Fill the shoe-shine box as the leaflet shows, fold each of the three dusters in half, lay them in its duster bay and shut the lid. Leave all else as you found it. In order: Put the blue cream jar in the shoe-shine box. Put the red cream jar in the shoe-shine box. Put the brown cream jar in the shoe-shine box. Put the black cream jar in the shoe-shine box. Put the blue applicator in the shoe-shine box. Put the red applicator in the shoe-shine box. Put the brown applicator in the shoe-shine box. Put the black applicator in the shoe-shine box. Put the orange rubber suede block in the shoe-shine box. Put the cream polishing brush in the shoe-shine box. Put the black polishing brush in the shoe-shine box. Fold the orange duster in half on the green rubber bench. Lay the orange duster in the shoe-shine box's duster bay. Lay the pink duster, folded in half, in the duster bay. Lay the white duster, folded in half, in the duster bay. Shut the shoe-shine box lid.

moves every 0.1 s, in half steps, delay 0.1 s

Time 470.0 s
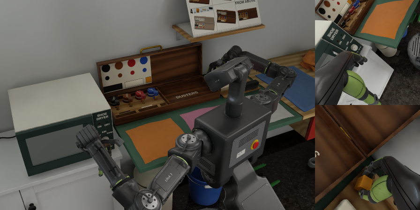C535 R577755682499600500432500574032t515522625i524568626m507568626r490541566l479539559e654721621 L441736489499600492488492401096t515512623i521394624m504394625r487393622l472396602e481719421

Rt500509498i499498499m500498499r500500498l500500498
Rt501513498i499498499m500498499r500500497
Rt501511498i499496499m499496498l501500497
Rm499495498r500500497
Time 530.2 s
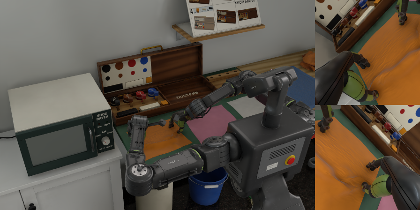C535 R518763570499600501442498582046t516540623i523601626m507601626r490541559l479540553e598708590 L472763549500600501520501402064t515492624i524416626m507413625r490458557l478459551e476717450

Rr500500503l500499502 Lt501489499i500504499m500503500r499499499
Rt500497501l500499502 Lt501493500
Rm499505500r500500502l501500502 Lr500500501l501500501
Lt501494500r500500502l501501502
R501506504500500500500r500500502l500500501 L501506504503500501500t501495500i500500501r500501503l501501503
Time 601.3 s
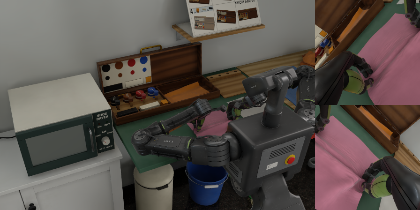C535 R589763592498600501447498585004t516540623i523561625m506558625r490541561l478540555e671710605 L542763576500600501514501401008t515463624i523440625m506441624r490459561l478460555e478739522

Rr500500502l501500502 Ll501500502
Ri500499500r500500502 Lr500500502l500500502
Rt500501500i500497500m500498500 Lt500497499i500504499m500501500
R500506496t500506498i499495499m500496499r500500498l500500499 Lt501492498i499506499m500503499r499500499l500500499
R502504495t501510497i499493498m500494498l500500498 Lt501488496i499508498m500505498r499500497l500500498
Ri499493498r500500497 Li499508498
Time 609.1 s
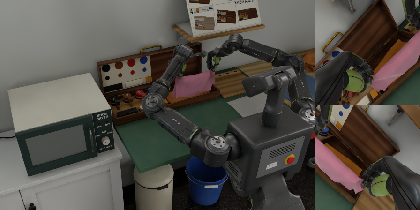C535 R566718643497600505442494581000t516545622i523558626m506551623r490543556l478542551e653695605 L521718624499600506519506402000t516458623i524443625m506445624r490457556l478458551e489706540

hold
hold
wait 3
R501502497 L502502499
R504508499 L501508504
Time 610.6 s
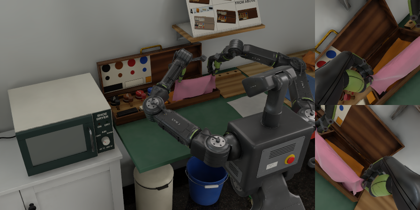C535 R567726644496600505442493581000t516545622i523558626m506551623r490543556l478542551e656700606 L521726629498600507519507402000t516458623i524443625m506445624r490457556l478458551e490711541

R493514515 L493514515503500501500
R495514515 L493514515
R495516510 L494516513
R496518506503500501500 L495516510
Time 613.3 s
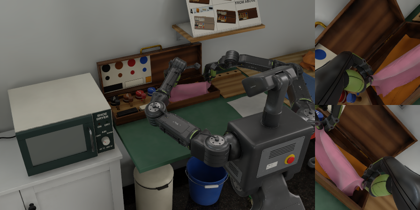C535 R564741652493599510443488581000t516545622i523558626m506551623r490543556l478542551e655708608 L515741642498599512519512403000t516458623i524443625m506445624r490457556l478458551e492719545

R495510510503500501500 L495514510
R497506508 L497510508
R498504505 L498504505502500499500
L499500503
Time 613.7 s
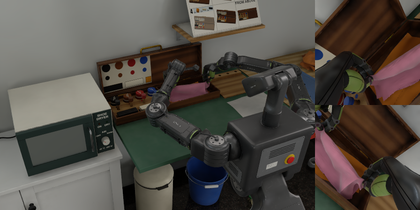C535 R563743654492599511443487581000t516545622i523558626m506551623r490543556l478542551e654709608 L515744644497599513519513403000t516458623i524443625m506445624r490457556l478458551e493720545

hold
R501498497
hold
L499498498
R499502503 L498502501
R497506508503500501500 L496506506503500501500
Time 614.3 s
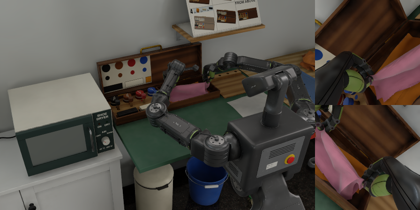C535 R563744655492599511443486581000t516545622i523558626m506551623r490543556l478542551e654710608 L514744645498599513519513403000t516458623i524443625m506445624r490457556l478458551e493721545

R494510513 L495512510
R491512516503500501500 L494514513503500501500
R492514518503500503500 L492514514504500500500
R492514518503500503500 L493514515504500500500
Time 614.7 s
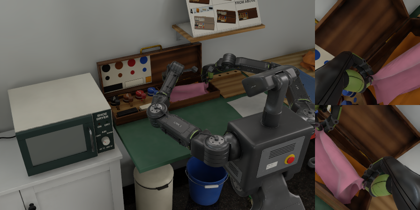C535 R561747658492599513443485581000t516545622i523558626m506551623r490543556l478542551e652711608 L513747647497599515519515403000t516458623i524443625m506445624r490457556l478458551e494722546

R492514518503500503500 L495514515504500500500
R492514518505500502500 L494516513504500500500
R492516518 L492516514505500502500
R491516516503500503500 L492516514
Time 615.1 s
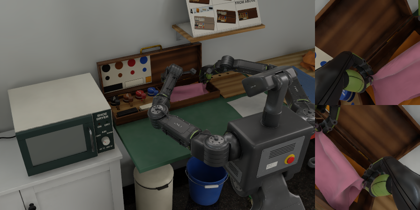C535 R559750663490598515443482580000t516545622i523558626m506551623r490543556l478542551e650713609 L511751651497598518519518403000t516458623i524443625m506445624r490457556l478458551e495724547

R493516515503500503500 L494516513504500500500
R494516517505500502500 L493518511504500500500
R494516517505500502500 L495518510505500502500
R493516515503500503500 L495516510505500502500e507506506
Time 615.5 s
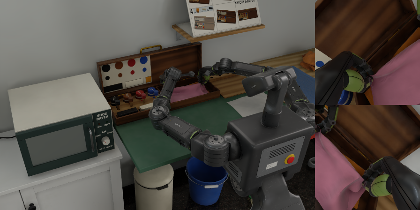C535 R557755667488598518443478580000t516545622i523558626m506551623r490543556l478542551e648717609 L510756655495598521518522404000t516458623i524443625m506445624r490457556l478458551e497727548

R493512511503500503500 L495512510504500500500e506504504
R494506507 L496506506e505504502
R499504503 L498502501e503500503
Le503500501
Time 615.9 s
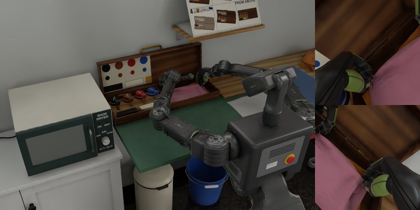C535 R556757669487597519444476579000t516545622i523558626m506551623r490543556l478542551e647718609 L509758657495597523518523405000t516458623i524443625m506445624r490457556l478458551e497728548

hold
hold
hold
R502498499 L501498497
R501498502t500503499i499496498m500501500r500499502l500499501 L503498497t500497499i499503499m500500499r500501502l500501501
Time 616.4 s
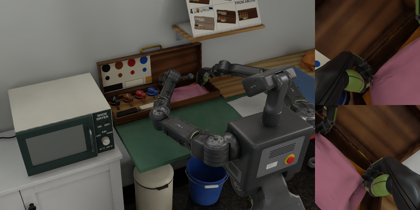C535 R556757670487597519444476579000t516545622i523558626m506551623r490543556l478542551e647718609 L509758657495597523518523405000t516458623i524443625m506445624r490457556l478458551e497728548

R501498504t499493501i500502499m500508501r500499503l501498505 L502498495t499506501i500497500m500495501r500502507l501503503
Rt499486502i500506500m500512502r500498508 Lt499512502i500493501m500492502r500502506l501503508
R503496501t499485502r500499505 L500496496t499513502m500492502
R503496501l500500502 L502496495t500508501r500500502l500500505
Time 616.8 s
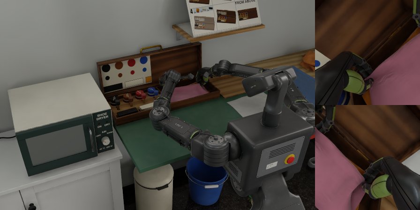C535 R556757670487597519444476579010t515536624i523561625m506560625r490541561l479540555e646718609 L509758656495597523518523405011t515465624i524439625m506439625r490460562l479461556e497728548

R501496504t500496500r500500502l500500502 L502496495t500503500r500500502
R501498502t500499500 Lr500500502
Rr500500502l500500502 Lr500500502
R501498497r500500502 Li500500499r500500502
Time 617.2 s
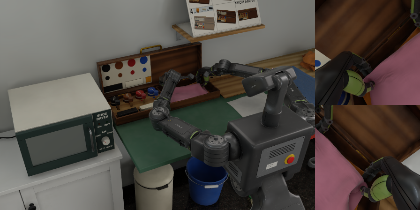C535 R556757671487597519444476579020t515529624i523564626m506563626r490541565l478540558e646718609 L509758656495597523518523405019t515470624i524436626m506436626r490460565l478461559e496728548

hold
Rr500499501l501499501
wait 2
R500488496 L502486495
R500478496 L503476492
R501466491497500499500 L504466488497500499500
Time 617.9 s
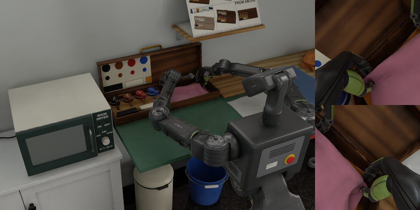C535 R556756671487597519444476579020t515529624i523564626m506563626r490540566l479539559e646718609 L510756655495597523518523405019t515470624i524437625m506436626r490460566l478461559e496728548

R504462488497500497500 L507462485496500500500
R507464480497500497500 L512464476494500500500
R511472472494500496500 L515474466493500498500
R514474469492500495500 L516478462492500497500
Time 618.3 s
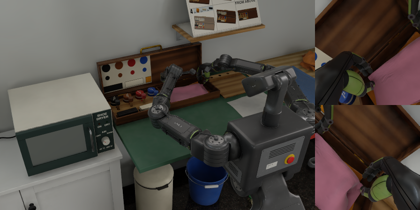C535 R557749668488598517443479580020t515529624i523564626m506563626r490540566l479539559e647714609 L511749651496598520518520404019t515470624i524437625m506436626r490460566l478461559e495724547

R515478466492500495500 L514480463490500497500
R511482472494500496500 L513482472493500498500
R508488482497500497500 L509488479496500500500
R505494490 L506494487
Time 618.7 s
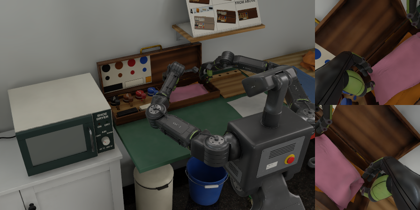C535 R560745662492599512443485581020t515529624i523564626m506563626r490540566l479539559e649711608 L514746645497599515519515403019t515470624i524437625m506436626r490460566l478461559e493722545

L502496495498500501500
hold
hold
R514496486497500499500t500495500i500505500m500505500 L513496484497500499500t500505500i500495500m500495499e497494499
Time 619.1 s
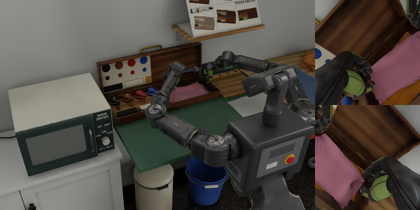C535 R561745661492599512443486581020t515529624i523564626m506563626r490540566l479539559e650711608 L514746644497599513519514403019t515470624i524437625m506436626r490460566l478461559e493722545

R530494472497500497500 L529494470e491492493
R546492457497500497500 L545492455496500500500m500496500
R555492449495500498500 L557492446496500500500
R559492446494500496500e558486489 L560492443493500498500
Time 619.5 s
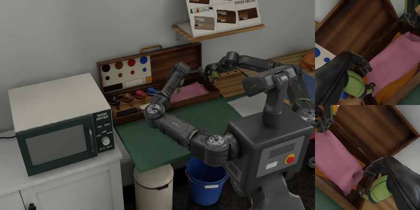C535 R568744655494599510442489581029t515525624i523568626m506568626r490540566l479539559e656710608 L522745637498599511519511402029t515475624i524432625m506431625r490460566l478461559e491721543

R559492446494500496500 L560492443493500498500
R560494449492500497500 L560492445493500498500
R564496454492500497500 L562492449493500498500
R568500466494500496500 L567498462493500498500e517488517
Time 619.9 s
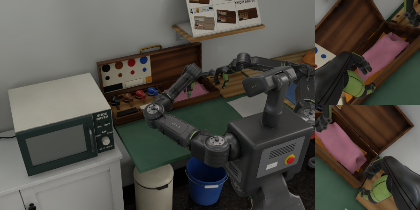C535 R581743644496600505442493581029t515525624i523569626m506568626r490540566l479539559e669708605 L534744625498600507519507402029t515475624i524432625m506431625r490460566l478461559e490720543

R572506477496500495500 L574504474495500498500
R576510486495500498500 L577510484496500500500
R579514489495500498500 L581514488496500500500
R578510492497500497500 L580512491496500500500
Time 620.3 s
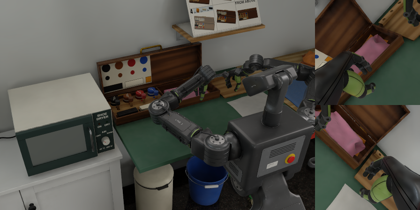C535 R599746639499600502442498582029t515525624i523569626m506568626r490540566l479539559e687710598 L553746619499600502519503402029t515475624i524432625m506431625r490460566l478461559e498719550

R577510490496500495500 L580512491495500498500
R577510490 L579512489495500498500e551496532
R577510490495498498500 L577512490496500500500
R577510490495498498500 L577510490496500500500
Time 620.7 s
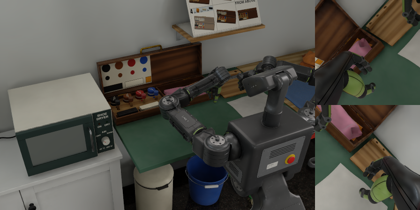C535 R614748637501600500442500582029t515525624i523569626m506568626r490540566l479539559e696713592 L568748618500600499519499402029t515475624i524432625m506431625r490460566l478461559e507719555

R577508490497500497500 L580508491
R577512490497500497500 L580512491497500499500
R577512490497500497500 L580514491495500498500e564486523
R576512491496500495500 L577512490e560466518
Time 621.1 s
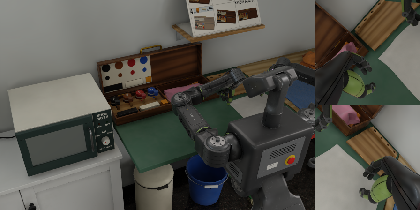C535 R633751635502600497442504581029t515525624i523569626m506568626r490540566l479539559e710717579 L588752616501600495519495402029t515475624i524432625m506431625r490460566l478461559e523718562

R573512489 L576512491497500499500e561458513
R563514491497500497500 L565514490497500499500e557460508
R548516492 L550518490e547474506
R529516493 L531516492e529490504
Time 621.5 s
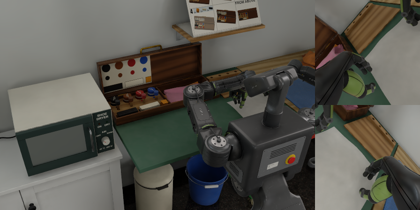C535 R647755633504600494442507581029t515525624i523569626m506568626r490540566l479539559e716719570 L602755614501600493520493402029t515475624i524432625m506431625r490460566l478461559e534710564

R516520492 L517520494499500498500
R512522491 L510524492
R512522493 L510522492
R509516495 L511516494
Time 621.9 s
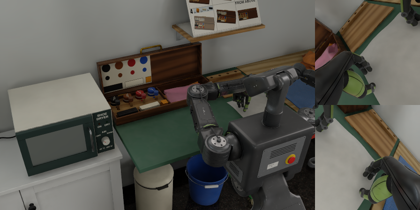C535 R650760632505600494442507581029t515525624i523569626m506568626r490540566l479539559e718720566 L605760613501600493520492402029t515475624i524432625m506431625r490460566l478461559e537712565

R507510495 L507510495
L503504497
hold
hold
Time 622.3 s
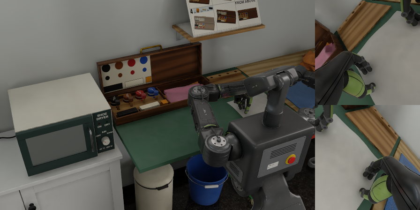C535 R651761632505600494442507581029t515525624i523569626m506568626r490540566l479539559e719720565 L607762613501600493519493402029t515475624i524432625m506431625r490460566l478461559e538713565

hold
hold
L499498496
R497498499 L497498497
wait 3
L499500496
R499502496 L499504496
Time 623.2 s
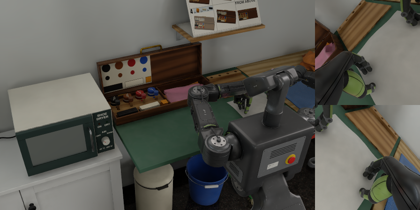C535 R651762632504600494442507581029t515525624i523569626m506568626r490540566l479539559e719720565 L606762613501600493520493402029t515475624i524432625m506431625r490460566l478461559e537713565

R499506496 L499506498
R499506498 L499504498
R499506498 L499504496
Rm501501500 Li500499501
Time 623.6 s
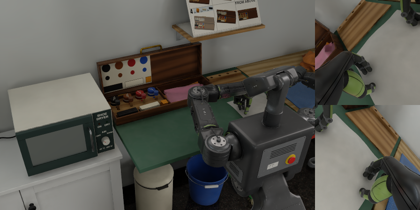C535 R651762632504600495442507581029t515525624i523568625m506568625r490540566l479539559e719720565 L606763613502600493520493402029t515475624i524432625m506431625r490460566l478461559e537713565

R502504493 L500504496
R504504488i501502500 L503504490i500499501m501500501
R504504483m500501500 L505504485
R504504481 L506504483m501501500
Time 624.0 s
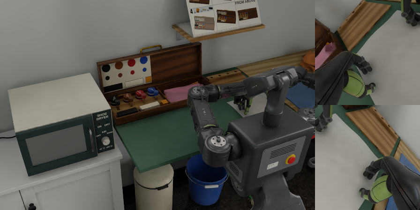C535 R651762631504600495442506581031t515525624i524571625m507569625r490540566l479539559e719720564 L606763612502600494520494402030t515475624i524430626m506430626r490460566l478461559e537713565

R504504481i500497500 L507504480
R506504481 L509504479
R507504478i500495500m500499500 L509502479i500506499m499500500
R507504478 L509502479i500508498
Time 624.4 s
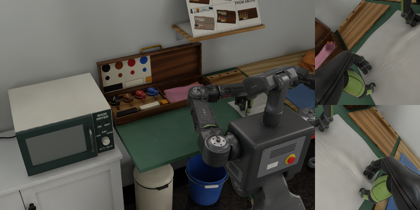C535 R652762629504600496442506581032t515524624i524573626m507570625r490540566l479539559e720721561 L607762610502600494520494402032t515475624i524425627m507431626r490460566l478461559e537713565

R507504478i500493499 L507502480i499508498
R505504479i500493499 L506502481i499506499
R504504483i500493499 L505500485i500502500
Ri499494499 L503502490i500499500m500503499
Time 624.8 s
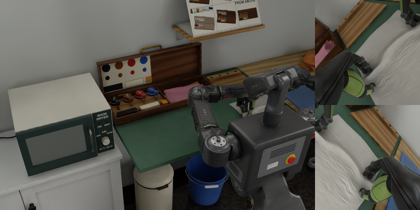C535 R653762625504600495442506581030t515524624i524569626m507569625r490540566l479539559e722721558 L609763606501600493520493402029t515475624i523434625m506429626r490460566l478461559e538713565

Ri499495499 Li500498500
Li500498500
Lm500502500
Ri500498499m499499500 Li501499501
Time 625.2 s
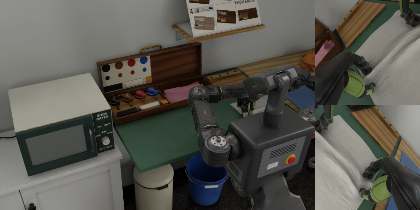C535 R653762625504600495442506581029t515524624i524566625m507569625r490540566l479539559e722721558 L609763606502600493519493402029t515475624i523432625m506431625r490460566l478461559e538713565

Ri500500499
Ri500501500
R500502496i500502501m500499500
Ri500503501 Li500499500m500499500
hold
R500504496 Li500498500
R500504496503500501500i500502500m500498500 L499502498501500502500
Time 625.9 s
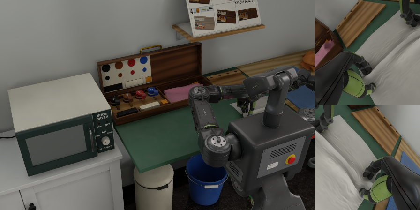C535 R653762625504600495442506581029t515524624i524567625m506570625r490540566l479539559e722721558 L609763606502600493520493402029t515475624i524431625m506432625r490460566l478461559e538713565

R502506495506500504500 L499502496503500501500
R502506495507500506500i500503501 L499502496504500500500
R502506495504500505500 Li500499501
L497504499m500499500
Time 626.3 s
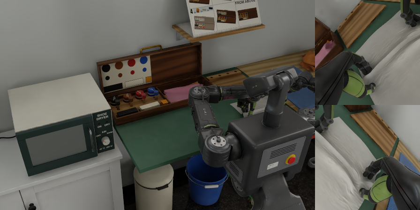C535 R654763625501600500442500581030t515525624i524568625m506570625r490540566l479539559e723721555 L609763605501600496520495402029t515475624i524431625m506432625r490460566l478461559e538713565

Lm500499501
hold
Rm501497500
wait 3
Rt500504501i500495500m500494500 L498502501t500495500i500505500m500505500
R499506496500500500500t500504500i500494500 Li500506500
Rt500505500i500494500m499499500 L498504501501500502500i500506500m500506500
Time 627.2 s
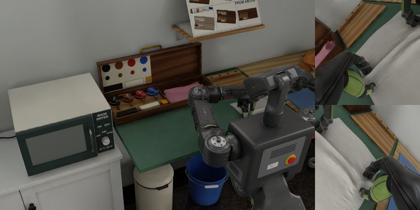C535 R654763625500600501442499581029t515525625i524568626m507568626r490540566l479539559e723722554 L609763605501600496520496402028t515474624i524432626m506432626r490460566l478461559e538713565

R499504496t500505499i500497499m499498499 Lt499500500i500502500m500501500
R499504498t501511497i500496498m499496498r500500498l500500499 L497502499t500496499i500505499m500502499r500500499
Rt502515496i499494498m500492497r500500497l500500497 L498502501500500500500t500498500i500503499m500501500r500500501
Rt502516496r500500497l501500497 Lt501497499i500505499m500503499r499500500
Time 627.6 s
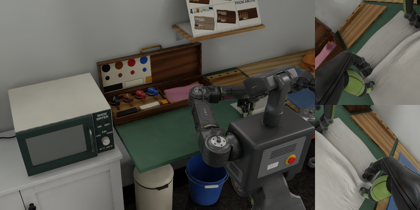C535 R654763624500600500442499581021t514527624i524562625m506564625r490540566l479539559e723722553 L609763606500600497520497402020t515470624i524435626m506437625r490460566l478461559e538713565

Rr500500497 L496502501t501493498i499505499m500505499r500500498l500499498
Rt500505499i500497500m500498500r500500497l501501498 L496502501t500499500i500501500m500501500r500501500l501500500
R499502498t500503499i500497499m500498500r500500497l500500498 Lt500496499i499502499m500502499r500500499l501500499
Rt500501500r500500497l500500498 Lt499504502i500499501m500497501r500500501l500500501
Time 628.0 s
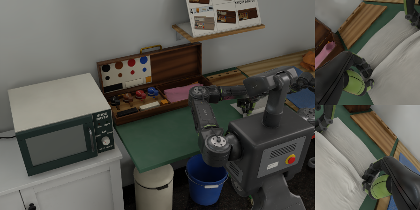C535 R654763624500600501442499581001t516542621i523558624m506558623r490540562l479539556e723722553 L609763607501600497520497402010t516465623i524439625m506441624r490460565l479460558e538713565

Rt500499501i500499500m500499501r500500497l500500498 Ll500500501
Rt499496502i500500501m500501501l500501498 Li500498501r500500501
Rt499495502r500501499 Lt500501500
Rr499502500l500501500
